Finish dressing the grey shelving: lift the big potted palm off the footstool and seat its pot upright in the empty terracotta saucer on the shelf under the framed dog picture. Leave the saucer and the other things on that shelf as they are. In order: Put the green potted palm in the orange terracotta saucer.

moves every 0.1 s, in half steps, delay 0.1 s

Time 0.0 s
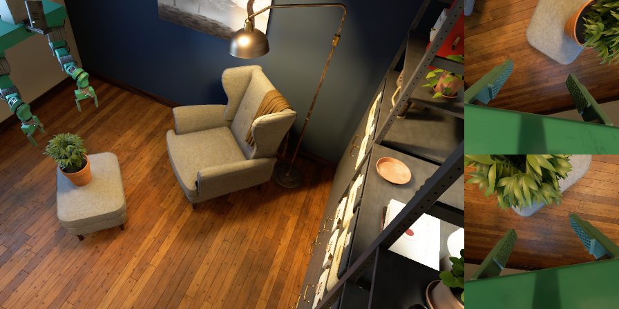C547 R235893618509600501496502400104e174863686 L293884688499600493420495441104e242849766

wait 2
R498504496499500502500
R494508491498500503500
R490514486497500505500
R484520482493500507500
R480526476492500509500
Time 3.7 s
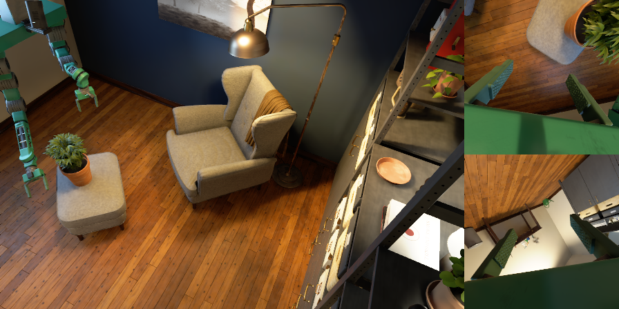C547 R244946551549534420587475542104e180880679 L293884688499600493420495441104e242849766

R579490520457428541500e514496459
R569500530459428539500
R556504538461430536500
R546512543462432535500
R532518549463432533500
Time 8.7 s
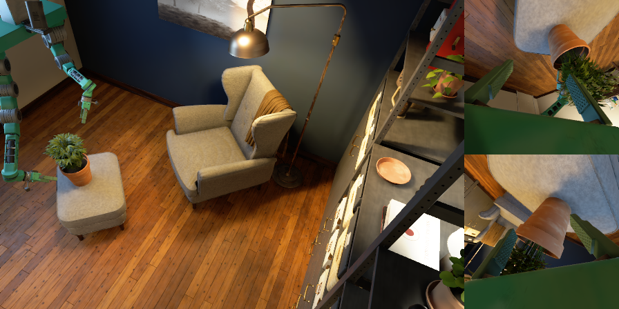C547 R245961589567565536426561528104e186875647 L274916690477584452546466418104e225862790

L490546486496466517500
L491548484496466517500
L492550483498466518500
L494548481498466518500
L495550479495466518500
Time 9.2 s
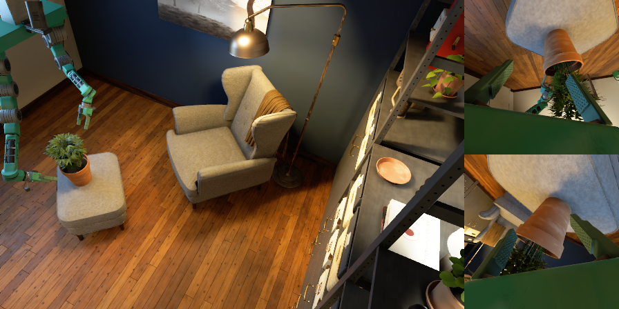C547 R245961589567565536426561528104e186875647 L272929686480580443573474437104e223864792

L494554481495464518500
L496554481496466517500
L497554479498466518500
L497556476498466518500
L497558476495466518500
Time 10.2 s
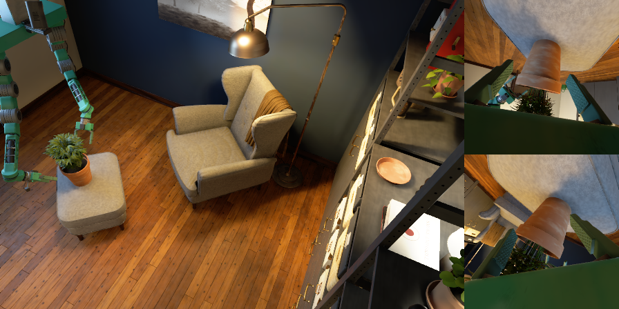C547 R245961588567565536426561528104e186875647 L270958673494571430600500491104e227871788

hold
hold
L500500500
R506502502500500500460 L501504491
R518510505501500498460 L500508478
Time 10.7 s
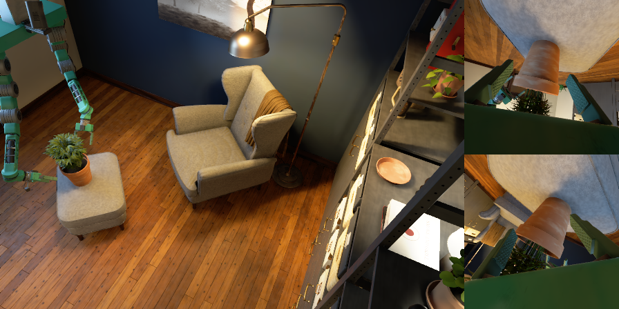C547 R245961589567565536426561528104e186875647 L270959673495571430600500493104e227871788

R528516509501500498460 L503512468501500498500
R532516507501500498500 L502512465
R530516506501500498500 L502512465502500497500
R529516508501500498460 L501514467
R530516509501500498460 L501512467
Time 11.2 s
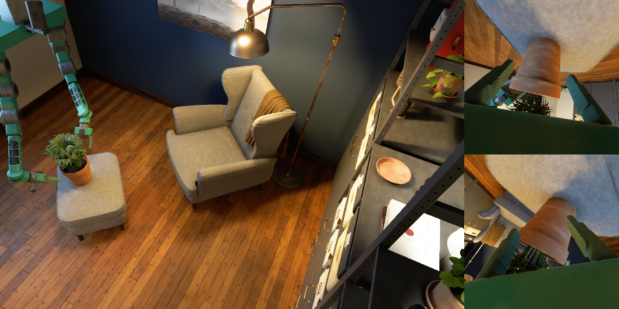C547 R252965591568563537426562528086e189874644 L271962665496572431600499493104e231872782

R530516509501500498460 L501512467503500499500
R530516509502500497460 L503512468504500498500
R529516508504500498460 L502512465
R528516509503500499460 L501514467501500498500
R528514512501500498460 L502512465501500498500
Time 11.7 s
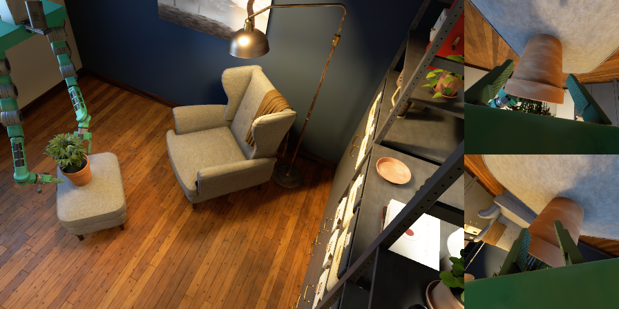C547 R260969593569561539427562530041e193872639 L271965656497573432600498493104e235872773

R525514512501500498463 L503510468502500497500
R521510512 L501508477
R514506507 L502504479
R511504512 L502502482
R510502514 L501502484
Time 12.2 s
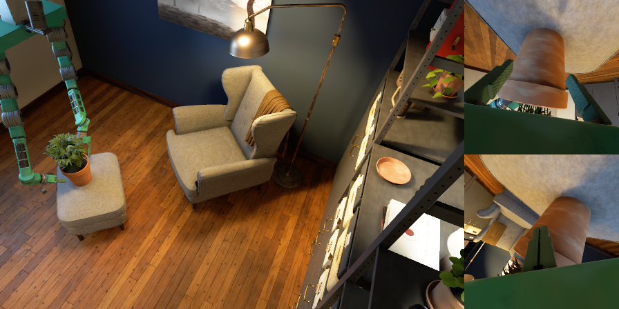C547 R265972596569561540428563530000e196870636 L272968649498574433600496493104e238872765

R509500516 L502500482
R509498516 L501502484
R508498517 L502500479
R507500515 L500502486
hold
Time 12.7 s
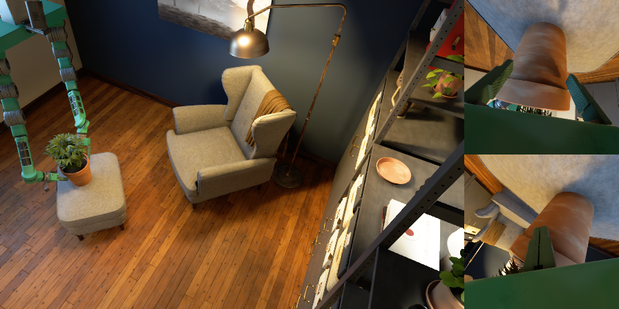C547 R268972600569561539428562530000e195873642 L272968644498574433600496493104e240871761

hold
hold
hold
R501498506 L499500494
R502498511 L498500489
R504498515 L497500486
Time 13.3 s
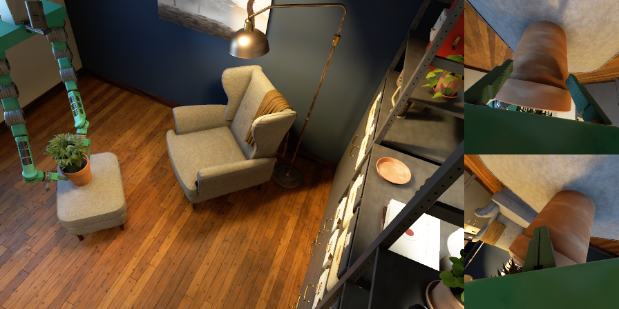C547 R268971601569561539428562530000e195874643 L272968643498574432600496493104e240871759

R504498515 L496504488
R504498515 L494502484
R504500519 L491500477
R503500524 L490500472499504502500
L490500469
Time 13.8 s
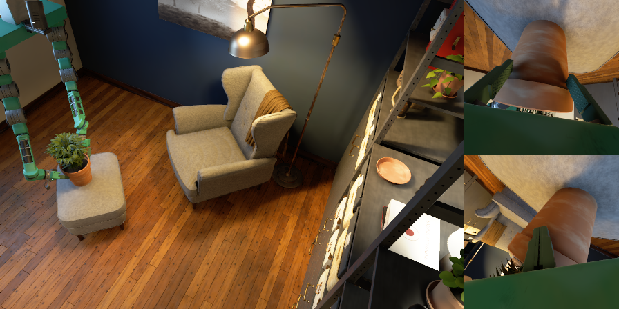C547 R269971602569561538428563530000e194875647 L273968643500575433600496495104e241870758

R500502524 L488498465
R500504522
hold
hold
hold
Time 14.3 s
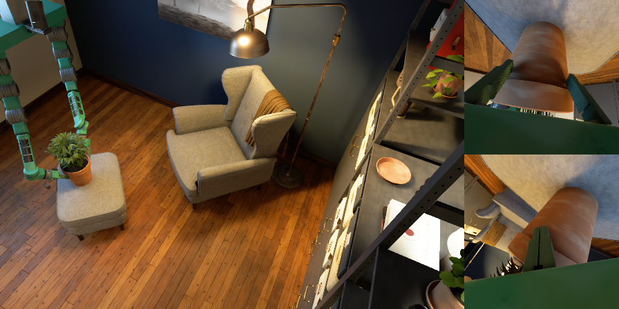C547 R269971603570562537428563530000e193876649 L273969643500575434600496495104e241869757

R500488522 L488482465
R500472522 L488466465
R501456520 L488442465
R506446519 L496416463
R510422514 L502380458
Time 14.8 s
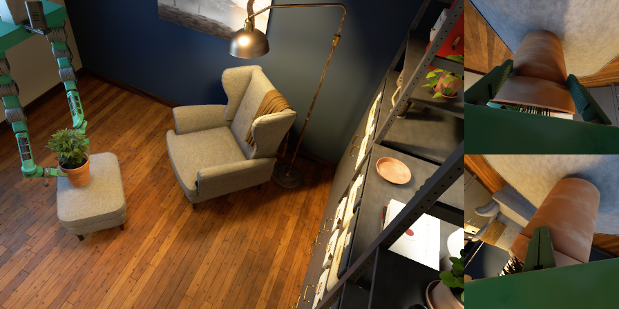C547 R268964604569562538428563529000e191877653 L271967644499577437600498496104e240869758

R511400515 L504354459
R511386520 L503342463
R512386528 L504344473
R514392536 L504350481486504500500
R518394541504494498500 L506352487
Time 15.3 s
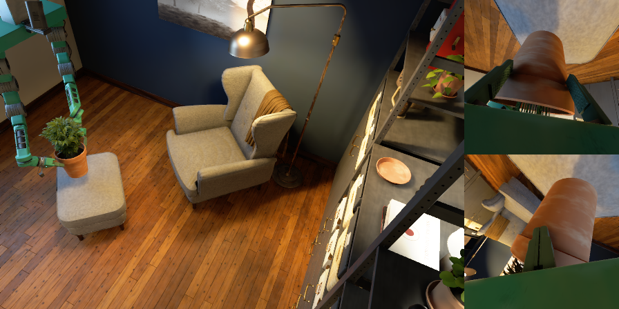C547 R268938605569562537428563530000e187877664 L272940645500578437600497495104e236865767

R520398545504492498500 L506356492486500500500
R523396547504490498500 L506356495484500501500
R524400550506490499500 L507358497484498501500
R526398554506490499500 L507358500484498501500
R523398555504492501500 L508358503484498501500
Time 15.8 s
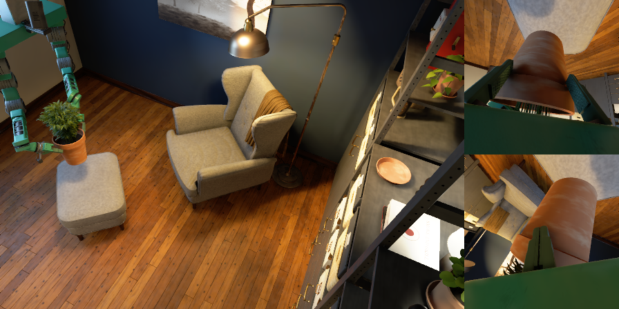C547 R271911613567562540426562526000e184875670 L273914653502578437600497499104e232860777

R525396556503490499500 L508356503484498501500
R525398556504490498500 L508358503486498500500e495492511
R525398556504490498500 L508356503486496500500e497502508
R525396556504490498500 L507356505484496501500e502506501
R524396557504490498500 L509358504e502504497
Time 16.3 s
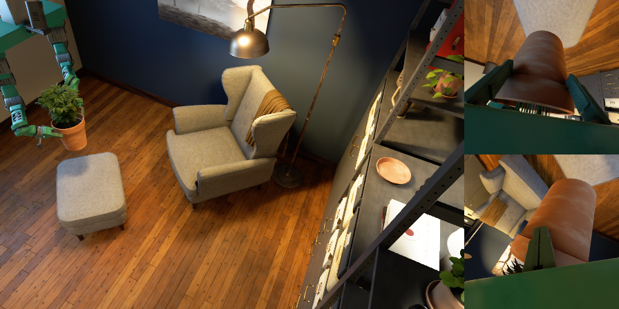C547 R275885622565563543425562522000e184871672 L275888663505578438600497503104e229857784

R524398557506490499500 L508360506483496500500e506506492
R524396557506490499500e507486497 L508360506e506498492
R523396559504490498500 L505360506481494499500e508496488
R523394559504490498500e508488496 L507362507481494499500e512498482
R524390560504488498500e512490493 L506364509481492499500e516498477
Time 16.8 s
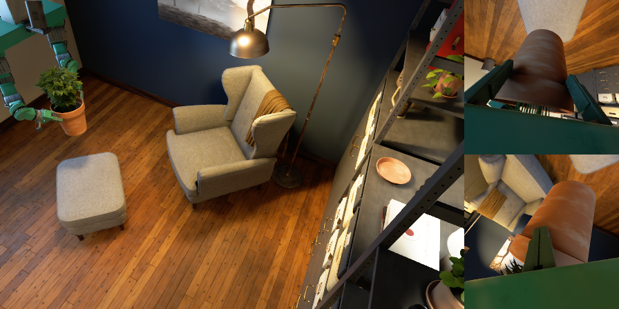C547 R278860632563564545424562519000e187865669 L277861672506578438600498507104e230857783

R523398559506488499500e515492489 L507372507e519498472
R519428547 L505406493e515502479
R512466532 L499448480483496500500
hold
hold
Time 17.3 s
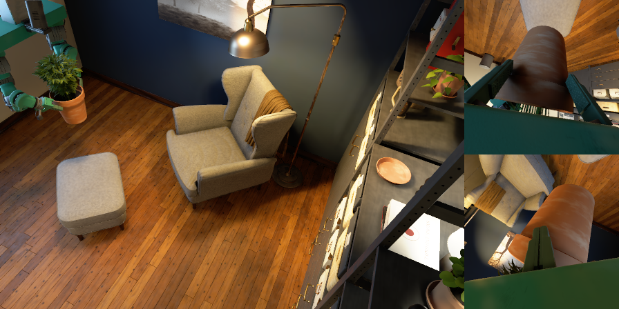C547 R281845637561564547422561517000e192860665 L279844678507577437600498509104e233855778

L498478474484498499500
hold
hold
L498478472486498500496
hold
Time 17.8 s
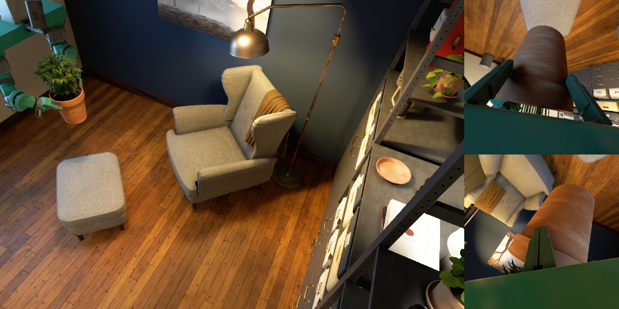C547 R281845637561564547423561517000e192860665 L279844678508577437600498509104e233855779

L498476474
hold
R507490524
R507490522
hold
hold
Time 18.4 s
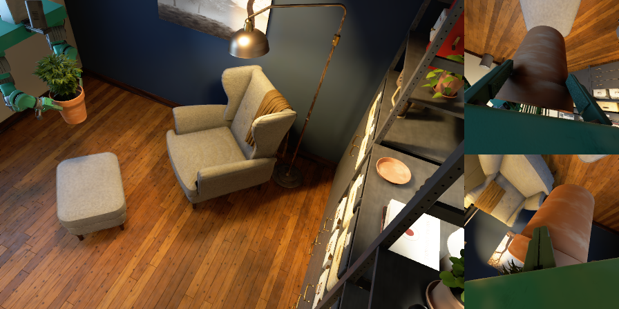C547 R281845637561564547423561517000e192860665 L279844678507577437600498509104e233855778

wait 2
R509486523 L498474474
R509480523e501490503 L498468474e499500502
R507472522e501482503 L498460474e499490502
R506464523e499474504 L497454476e499484502
R506460523e499470504 L497448476e499478502
R507452522e501462503 L498440474e500470500
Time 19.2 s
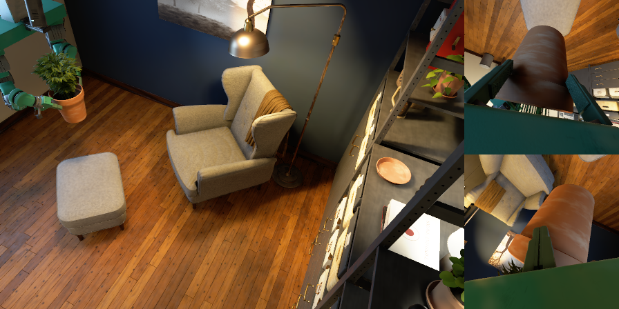C547 R281842637561564547423561517000e192857665 L279841678507577437600498509104e233852779

R507446522e502456501 L498434474e501464498
R507440522e502452501 L498428474e501462498
R509434523e503450499 L498424474e502460497
R509434523e503448499 L497424476e502458497
R507438522e501450503 L498426474e500460500
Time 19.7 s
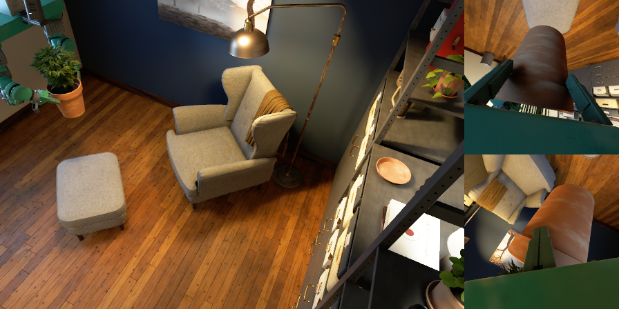C547 R281830637561564547422561517000e193846664 L279829678507577437600498509104e234841778

R506442523e499452504 L497430476e500460500
R506442523e501452503 L497428476e500460500
R506440523e501452503 L497430476e500460500
R507442522e501452503 L498432474e500462500
R506442523e501452503 L498432474e500460500
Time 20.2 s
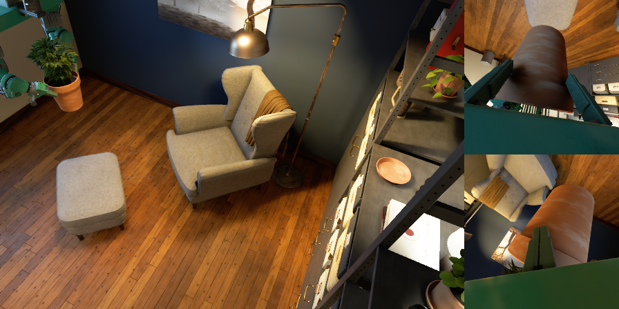C547 R281818637561564547422561517000e193834664 L279816678508577437600498509104e234828778

R507442524e501452503 L497430476e500460500
R507440524e501452503 L497428476e500460500
R507446522e501454503 L498434474e500462500
R507444522e501454503 L498432474e500462500
R506442523e501452503 L498430474e500462500
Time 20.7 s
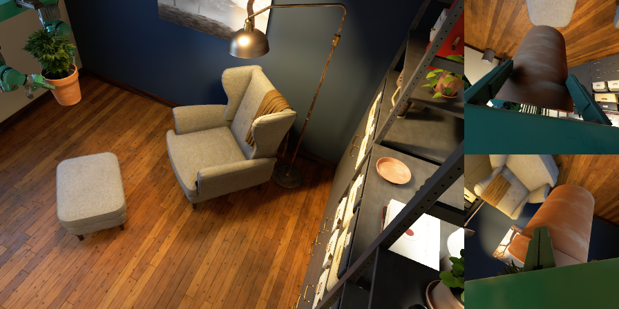C547 R281806637561564547422561517000e193822664 L279804678508577437600498509104e234816778

R506442523e501452503 L497430476e500462500
R506442523e501452503 L497430476e500462500
R506444523e501454503 L497434476e499462502
R509440523e501452503 L498430474e500462500
R509444523e501454503 L498434474e500462500
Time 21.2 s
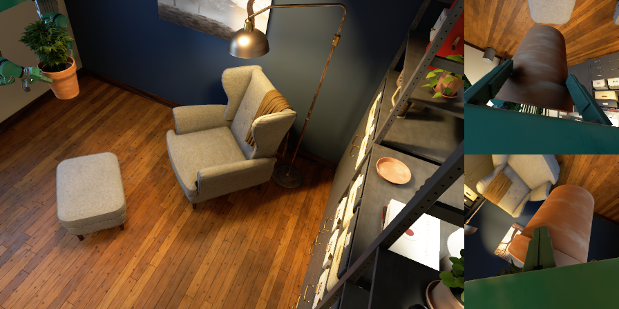C547 R281794637561564547422561517000e193810664 L279792678508577437600498509104e234804778

R506442523e501454503 L497432476e500462500
R506444523e501456503 L497434476e500464500
R506444523e501456503 L497434476e500464500
R507446522e501456503 L498436474e500464500
R506446523e499456504 L497436476e500464500
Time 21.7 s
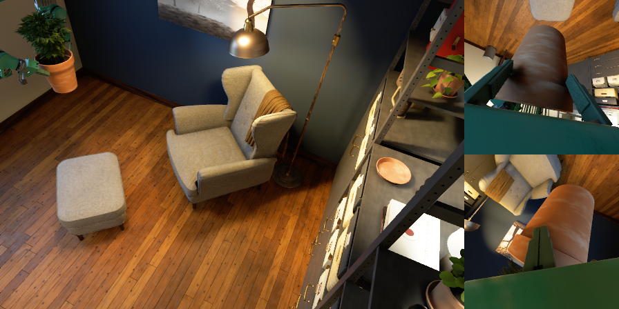C547 R281782637561564547422561517000e193798664 L279781678508577437600498509104e234793778

R506444523e501454503 L497434476e500464500
R507444524e501456503 L497434476e500464500
R507444524e501456503 L497434476e500464500
R506446523e501456503 L497436476e500464500
R506446523e501456503 L497436476e500466500
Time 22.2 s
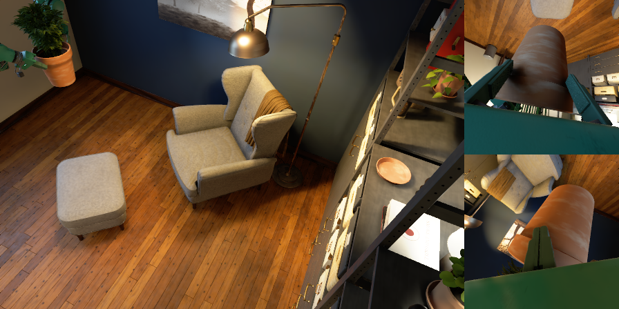C547 R281771637561564547422561517000e193787664 L279770678508577437600498509104e234782778

R507448522e501458503 L498438474e500466500
R507448522e501458503 L498438474e500466500
R506446523e501456503 L497436476e500466500
R506444523e501456503 L497434476e500466500
R506448523e501458503 L497436476e500466500
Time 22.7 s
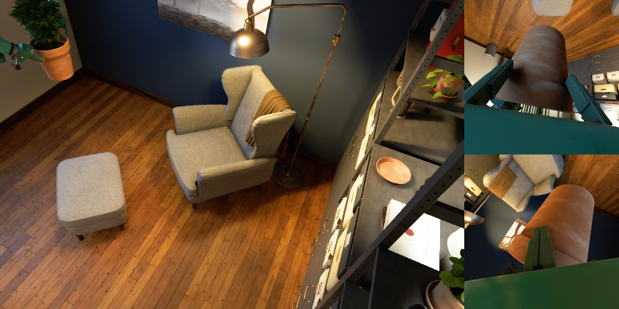C547 R281760637561564547422561517000e193776664 L279759678508577437600498509104e234771778

R506448523e501458503 L497438476e500466500
R506448523e501460503 L497440476e500468500
R506450523e501460503 L497442476e499470502
R507456524e499464504 L497448476e498472503
R507464524e498470506 L497454476e497476505
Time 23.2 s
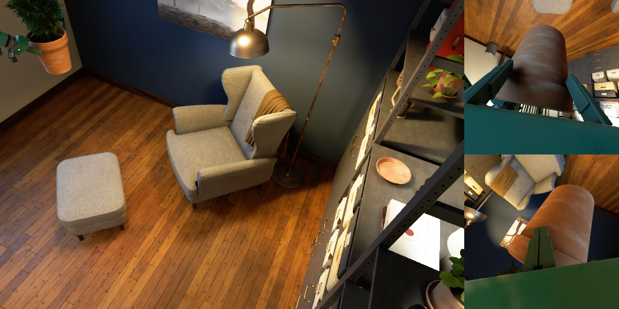C547 R281750637561564547422561517000e193766664 L279749678508577437600498509104e234760778

R506472523e498478506 L497462476e499488502
R506480523e499488504 L497468476e500498500
hold
hold
hold
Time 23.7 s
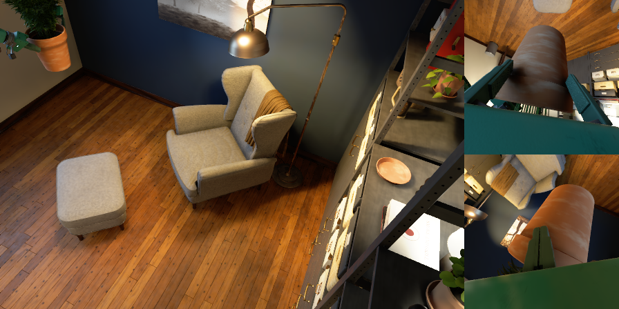C547 R281746637561564547422561517000e192761665 L279745678508577437600498509104e233756779

B501500500
B504499500
B508497501
B512495502
R507488522 B517494502
L498478474 B522493503
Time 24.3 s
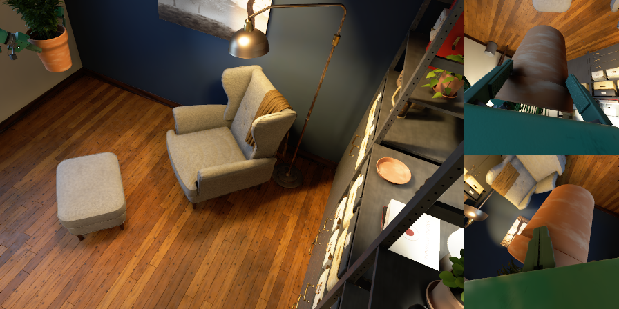C547 R283746635561564547422561517000e195761663 L281745676508577437600498509104e235756777

B527492503
B531490504
B535488504
B538487505
B542486505
